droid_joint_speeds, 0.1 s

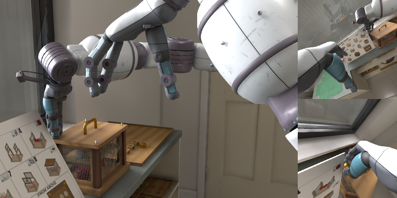R joints 123 -13 -91 50 64 -109 116, 838 226 190, -2 3 -100, 51 -86 -4, 19, tips 21 38 153, 34 77 155, 9 77 154. L joints 12 79 65 121 90 -103 19, 460 547 410, 0 1 -100, -100 2 0, 119, tips 21 14 152, 30 -130 154, 6 -130 154. Torso joints 428. Base. Camera 230 1171 543, 30 -93 -23, -95 -31 0

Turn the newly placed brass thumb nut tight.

[0.02, 0.29, 0.00, 0.56, -0.14, 0.39, -0.58, 0.83, 0.000, 0.000, 0.000, 0.000, 0.000, 0.000, 0.000, 0.000, 0.000, 0.00, 0.00, -0.01, 0.00, 0.00, 0.01, 0.00, 0.00, 0.000, 0.000, 0.000, 0.000, 0.000, 0.000, 0.000, 0.000, 0.000, 0.001, 0.000, 0.000, 0.00]
